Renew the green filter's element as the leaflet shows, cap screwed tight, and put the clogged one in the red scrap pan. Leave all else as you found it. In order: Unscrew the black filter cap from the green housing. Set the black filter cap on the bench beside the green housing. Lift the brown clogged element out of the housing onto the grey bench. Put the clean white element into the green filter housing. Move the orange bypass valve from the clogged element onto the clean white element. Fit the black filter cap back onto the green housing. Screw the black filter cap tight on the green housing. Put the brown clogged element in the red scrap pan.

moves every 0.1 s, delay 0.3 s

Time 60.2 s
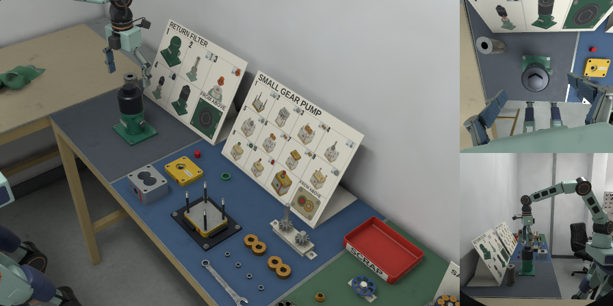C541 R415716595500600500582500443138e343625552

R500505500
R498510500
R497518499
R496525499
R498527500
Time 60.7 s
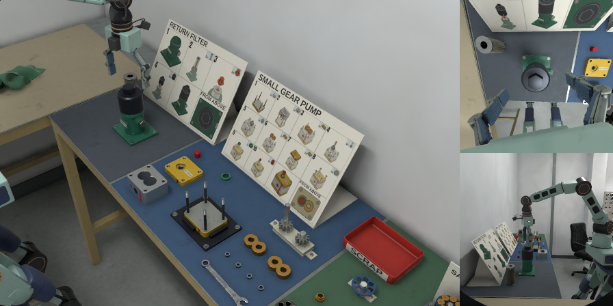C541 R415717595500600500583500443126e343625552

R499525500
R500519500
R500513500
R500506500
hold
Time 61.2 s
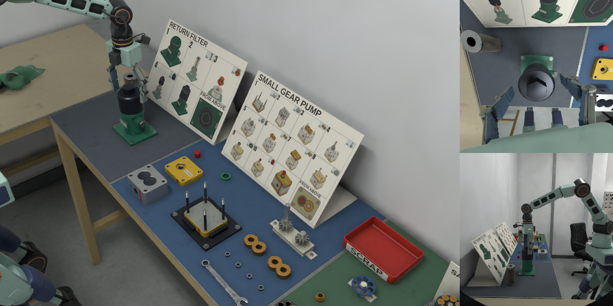C541 R414730595500600500583500444112e343628555

hold
R500500500500500500460
R500500500500500500460
R500500500500500500460
R500500500500500500460
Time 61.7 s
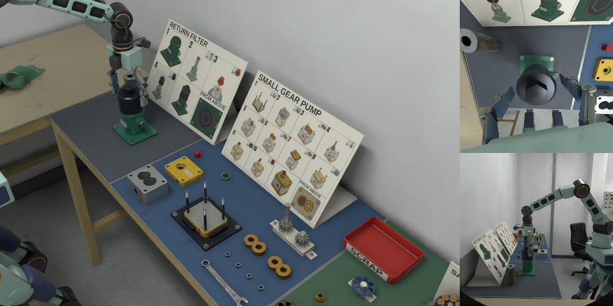C541 R414732595500600500583500444112e344629556

R500500500500500500460
R499500500500500500460
R499500500500500500490
R499500500500500500490
R499500500500500500490
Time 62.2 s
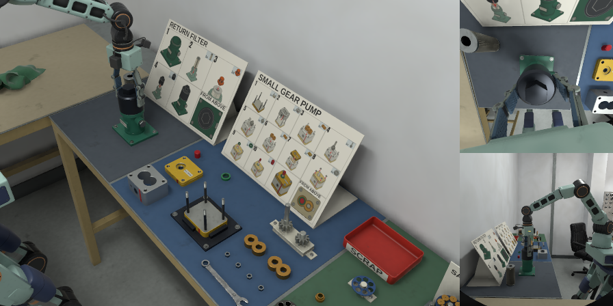C541 R414732595500600500583500444081e344629556

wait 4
R500500500501478500500
R500500500501455500500
R500500500501445501500
R500500500501444501500
R499499500501445501500
R499499500501446501500
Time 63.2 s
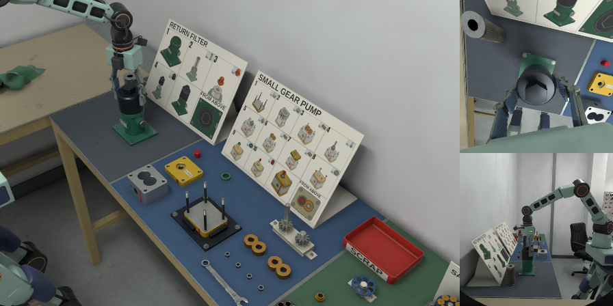C541 R414732595501600500596499472081e345628554

R499499501501446501500
R498499501501445501500
R498499500501445501500
R498499500501446502500
R498499500501445502500
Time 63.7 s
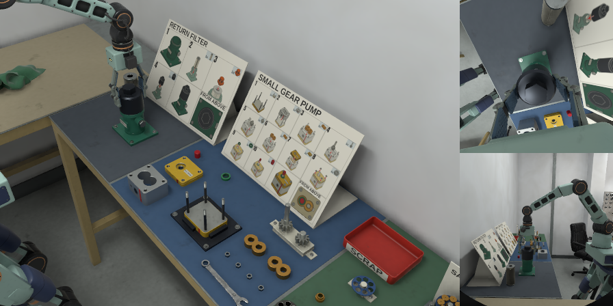C541 R414732595501600500573499569081e351625548

R498499500501446501500
R497498500501446501500
R498498500501445501500
R498498500502445501500
R498498499502446502500
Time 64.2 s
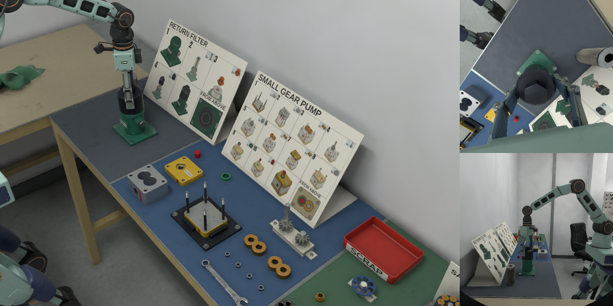C541 R415732595501600499479501598081e357623542

R498498499501445502500
R498498499501445502500
R498497499501446502500e509500491
R499497499501445502500
R499497499501447502500
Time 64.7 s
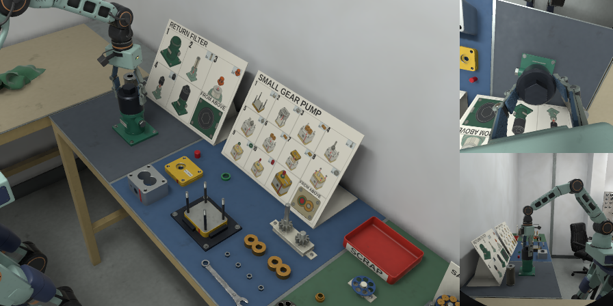C541 R414732595502600499405502531081e362623537

R499497500500446502500
R499497500500446502500
R499497500500446501500
R500496500500445501500
R500496501500445500500
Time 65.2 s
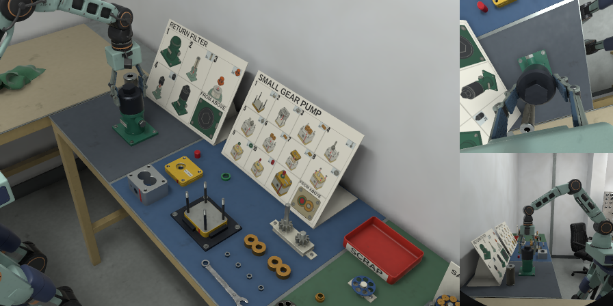C541 R414733595501600501424501435081e367623532

R500496501500446500500
R500496501501446500500
R500496501501446500500
R500495502501447500500
R500495502502459500500
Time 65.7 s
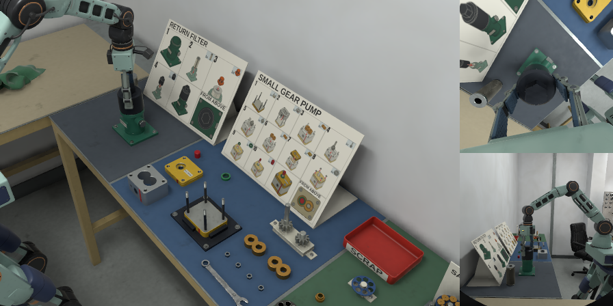C541 R414733594500600500516500401081e373625526

R500495502502471500500e512506489
R499495502502475500500e525516479
R499495502502476501500e541533468
R500493502502481500500e540537469
R501492502e523524481
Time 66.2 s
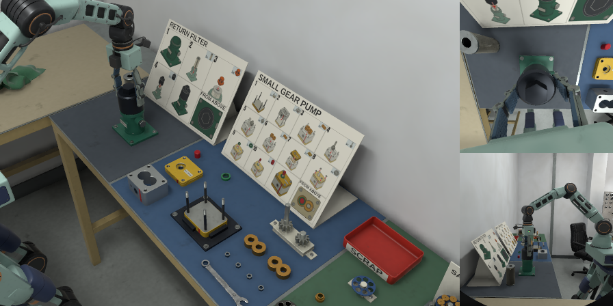C541 R414733594500600499584499446081e379628522

Re507507492
hold
hold
R500493503502500501516
hold
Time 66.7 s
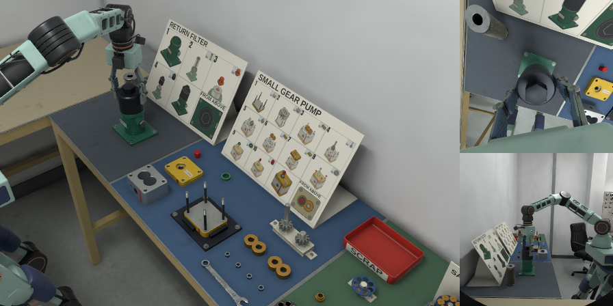C541 R414734594501600498595499470081e393641511

hold
R500501499
R500502499500511500500
R499501500500532500500
R499501500499548501500
